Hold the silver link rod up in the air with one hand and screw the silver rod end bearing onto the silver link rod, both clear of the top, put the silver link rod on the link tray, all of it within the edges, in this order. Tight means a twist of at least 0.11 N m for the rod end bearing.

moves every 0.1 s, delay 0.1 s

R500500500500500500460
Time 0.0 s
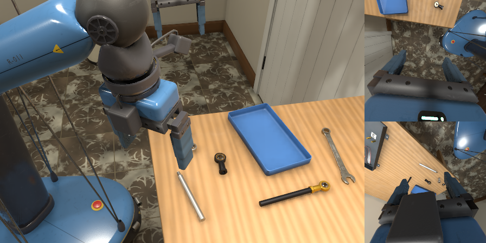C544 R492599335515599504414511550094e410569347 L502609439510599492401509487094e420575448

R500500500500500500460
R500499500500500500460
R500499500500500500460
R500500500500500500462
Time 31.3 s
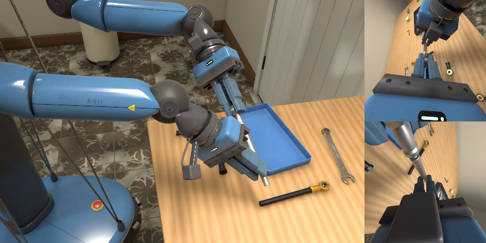C544 R541632350576563483561422483011e418578355 L530619377533544417442579519012e434588446

L500499501520526451500
L500499501519525451500
L500499500519525452500
L500499500520525452500
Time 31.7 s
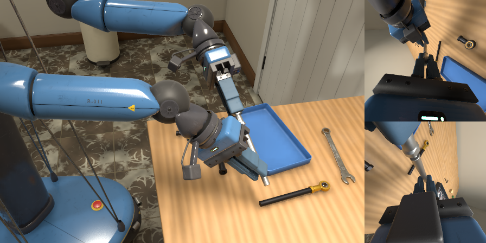C544 R541632350576563483561422483011e418578355 L530619377533544417522583552012e434588446

L500499500520525451500
L499499500519526451500
L499499501519526451500
L500499501519525452500
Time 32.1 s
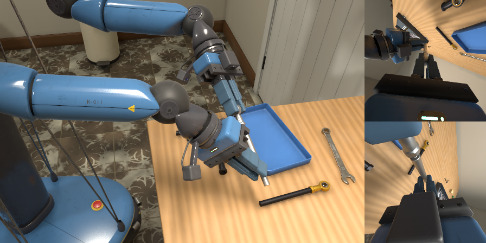C544 R540632350576563484561422483011e418578355 L530619377533544417585523546012e434588446

L500499500519525452500
L500499500520526451500
L500499500520526451500
L499499500519525451500
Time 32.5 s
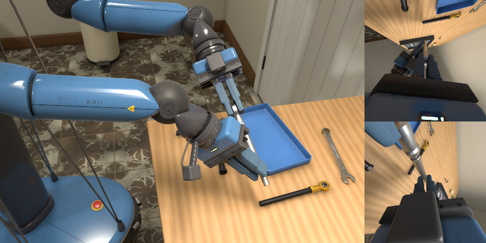C544 R540633350576563484561422483011e418578355 L530619377533545417585447505012e434587446

L499499500519525452500
L499499501519525452500
L500499501518524455520
L500500500511515472500
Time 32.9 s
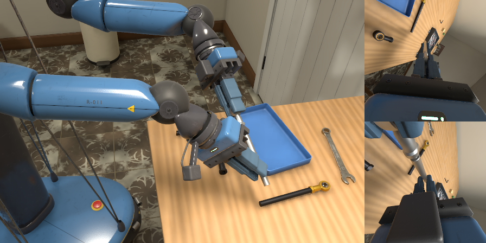C544 R540632350576563484561422483011e418578355 L530619377533545417521411461012e434587446

L500499500503505490500
hold
L499500501
hold
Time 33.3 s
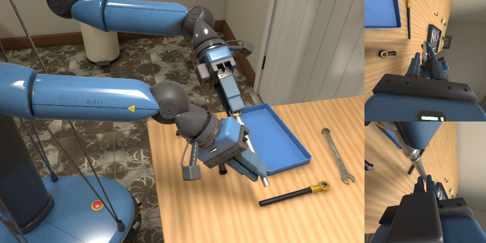C544 R540633350576563483561422483011e418578355 L530619377533544416502411454032e434588446

hold
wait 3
L500500499
hold
hold
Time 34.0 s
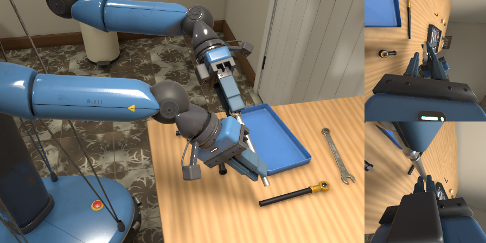C544 R540633350576563483561422483011e418578355 L530619377533544416503411454032e434587446

hold
L499500500492489521500
L499500500484478541500
L499500500481475547500
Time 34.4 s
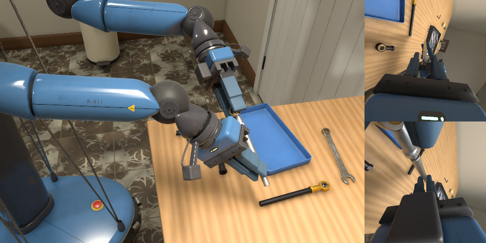C544 R540633350576563483561422483011e418578355 L530619377533544417537413468032e434588446

L500499500480474548500
L500499501480474549500
L500500500480474549500
L500500500481475548500
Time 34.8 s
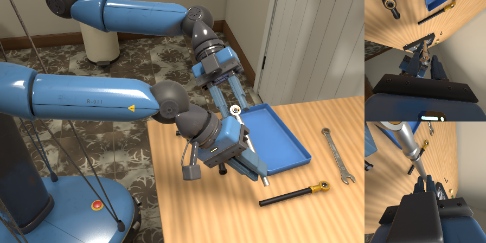C544 R540633350576563483561422483011e418578355 L530619377534544417591462517032e433588446

L499499500481475548500
L500499500480474548500
L500500500480474548500
L499500500481475548500
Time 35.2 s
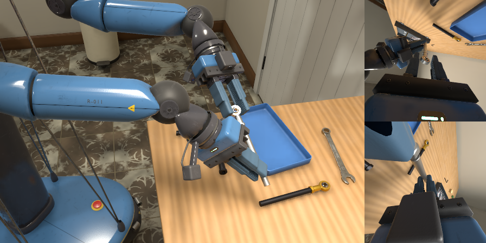C544 R540633350576563483561422483011e418578355 L530619377534544417576540552032e433588446

L499500500481475548500
L500499500480474548500
L500499500480474548500
L499500500480475548500
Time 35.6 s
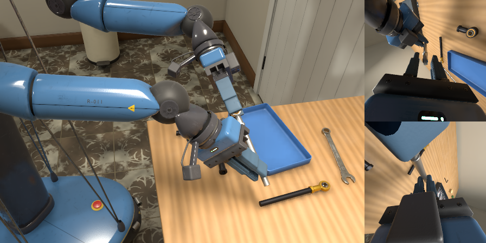C544 R540633350576563483561422483011e418578355 L530619377534544417504588548032e433588446

L500500500480475548500
L500499500480474548500
L500499500481474548500
L499500500480475548500
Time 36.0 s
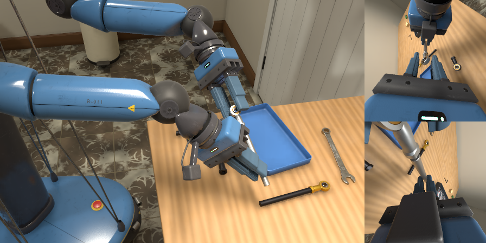C544 R540633350576563483561422483011e418578355 L530619377534544417429570508032e433588446

L499500500480475548500
L500500501481474548500
L500499500481474548500
L499499500480474548500
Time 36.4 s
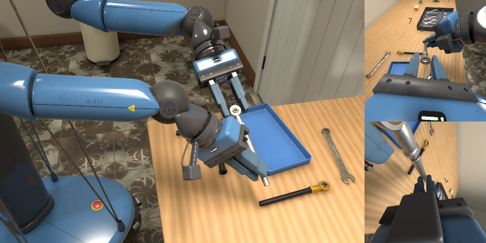C544 R540633350576563483561422483011e418578355 L530619377533544417407500462032e433588446

L500499500480474548500
L500500500480475548500
L500500500481476545468
L500500500489485528500
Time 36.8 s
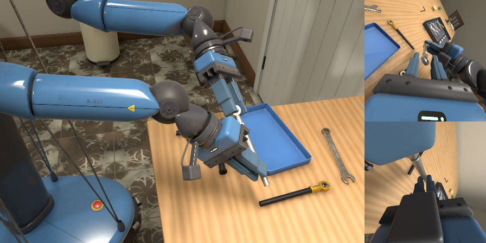C544 R540633350576563483561422483011e418578355 L530619377534544417454431445032e433588446

hold
hold
L499499500500500500500
hold
hold
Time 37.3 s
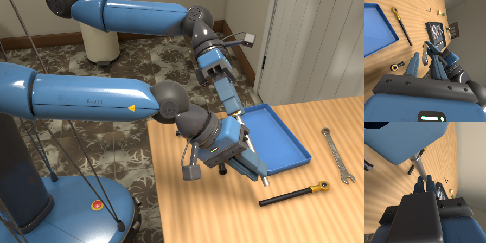C544 R540633350576563483561422483011e418578355 L530619377533544417462426445032e433588446

hold
hold
hold
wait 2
L500500500508511479500
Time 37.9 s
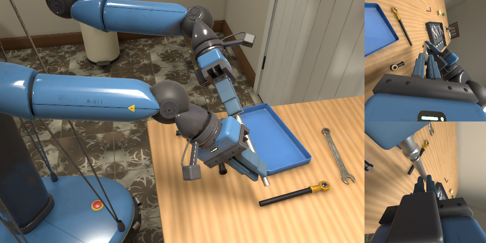C544 R540633350576563483561422483011e418578355 L530619377533544417462426445012e433588446

L500500500517522459500
L500499500519525452500
L500499500519525452500
L500500500520526452500
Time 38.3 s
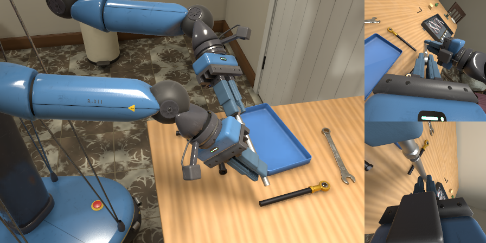C544 R541632350576563483561422483011e418578355 L530619377533544417415476453012e433588446

L500500500520526451500
L500500500519525452500
L500500500519525452500
L500499500520526451500
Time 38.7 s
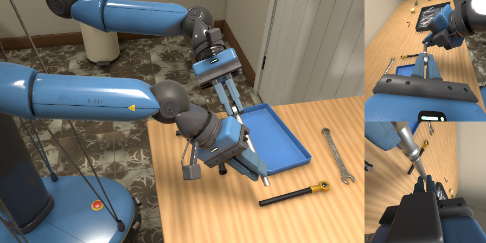C544 R541633350576563483561422483011e418578355 L530619377533544417415553494012e434588446

L500499500520526452500
L500499500519526452500
L500500500519526451500
L500500500519525451500
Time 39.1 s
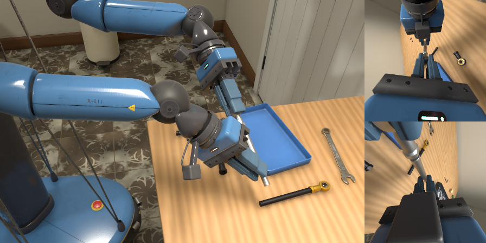C544 R540633350576563483561422483011e418578355 L530619377533544417480590540012e434588446

L500499500519525452500
L500499500520526452500
L500499500520526452500
L500499500519525452500
